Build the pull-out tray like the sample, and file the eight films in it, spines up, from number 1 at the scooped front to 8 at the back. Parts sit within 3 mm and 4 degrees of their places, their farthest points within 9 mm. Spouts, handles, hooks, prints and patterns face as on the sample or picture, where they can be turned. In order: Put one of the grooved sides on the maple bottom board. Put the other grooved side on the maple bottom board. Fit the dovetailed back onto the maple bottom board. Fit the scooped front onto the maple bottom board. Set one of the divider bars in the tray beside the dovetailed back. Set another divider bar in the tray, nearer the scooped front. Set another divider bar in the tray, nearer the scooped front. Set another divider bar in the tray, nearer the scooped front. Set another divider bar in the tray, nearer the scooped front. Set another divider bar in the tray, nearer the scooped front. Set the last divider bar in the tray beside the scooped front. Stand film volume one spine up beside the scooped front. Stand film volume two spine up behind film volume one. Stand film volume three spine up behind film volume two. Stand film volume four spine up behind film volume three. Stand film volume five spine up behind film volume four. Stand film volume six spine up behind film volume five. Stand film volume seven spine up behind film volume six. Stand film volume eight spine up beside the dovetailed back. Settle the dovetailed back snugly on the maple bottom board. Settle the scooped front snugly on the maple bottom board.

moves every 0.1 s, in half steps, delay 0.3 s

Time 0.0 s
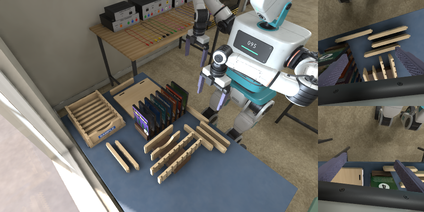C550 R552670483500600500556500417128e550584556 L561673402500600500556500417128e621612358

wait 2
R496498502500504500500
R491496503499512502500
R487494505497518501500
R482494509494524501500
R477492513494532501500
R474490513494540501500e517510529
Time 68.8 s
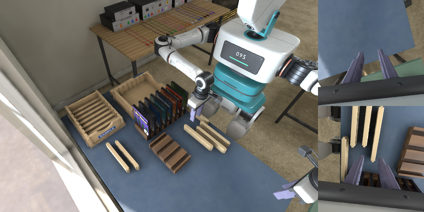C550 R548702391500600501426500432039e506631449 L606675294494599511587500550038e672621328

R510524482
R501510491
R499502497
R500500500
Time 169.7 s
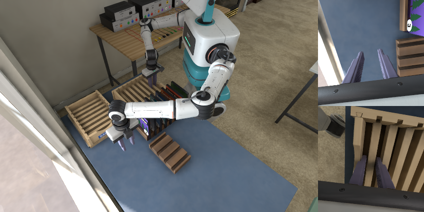C550 R486724480500600500425501434025e477649554 L461695351500600500575500566038e536623353

R500408500502510501500
R500398500503518502500
R500394500505526503500e490436486
R501396503508532503500e492432480
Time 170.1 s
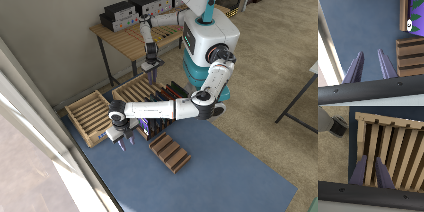C550 R486708480500600500423500437025e475641554 L461695351500600500575500566038e536623353

R501410503508534503500e498420479
R499430502508536503500e501426481
R499458502509536504500e502448480
R501480503511536502500e504454481
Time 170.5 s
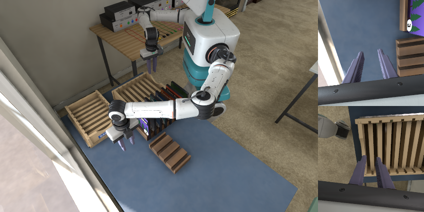C550 R486686481497600505410500456025e474626551 L461695351500600500575500566038e536623353

R501494503509536501500e504464483
R501498503509536501500
R501500503509536501500
R501500503507536500500
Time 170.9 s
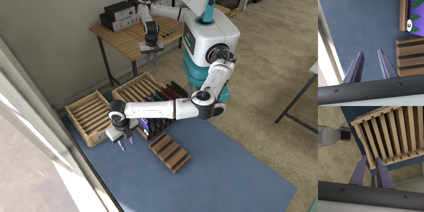C550 R486680481498599513401500483025e474615547 L461695351500600500575500566038e536623353

R502500501507536500500
R503500502508536498500
R502500501508536498500e502490487
R502500501508536498500e506472487
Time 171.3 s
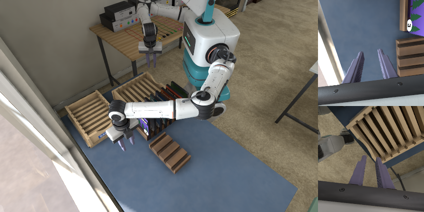C550 R486680482502598519401500511025e474614543 L461695351500600500575500566038e536623353

R502498497508536498500
R500498493508536496500
R498500489508536496500
R499500484508536496500
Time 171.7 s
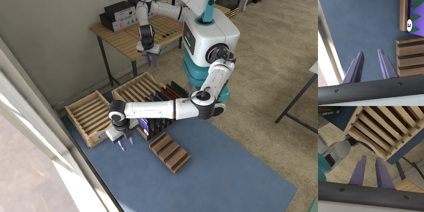C550 R487679482510597524408500539025e475610540 L461695351500600500575500566038e536623353

R498500479506536495500
R495500475506536495500
R492500470506536495500
R491500464506536495500
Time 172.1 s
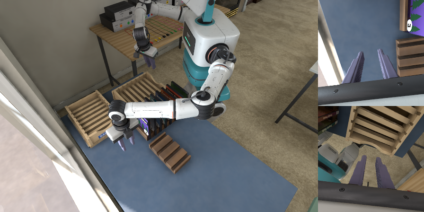C550 R486679478521594525422500563025e475611536 L461695351500600500575500566038e536623353

R490500462505536493500
R491500460505536493500
R491500457505536493500
R489498456502536494500
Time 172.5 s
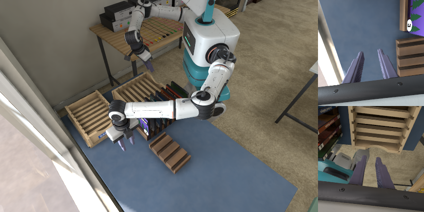C550 R484679471532592522443500582025e475613530 L461695351500600500575500566038e536623353

R489498456502536494500
R489500456503536492500
R489500456503536492500
R487498455500536493500
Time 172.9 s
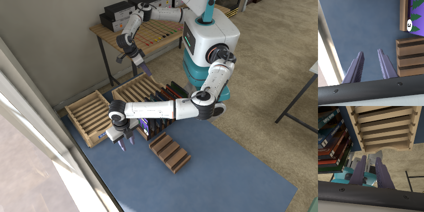C550 R482679461543589514468500595025e476616523 L461695351500600500575500566038e536623353

R487500455498536492500
R487500455498536492500
R486498454500536493500
R486498454500536493500
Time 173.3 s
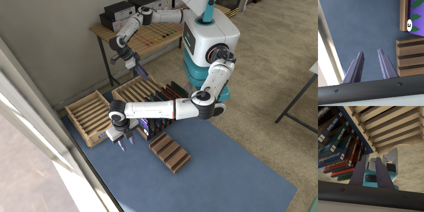C550 R479679451551586502496500600025e477619518 L461695351500600500575500566038e536623353

R487500455498536492500
R486500457496536492500
R488498458496536492500
R487498459496536492500
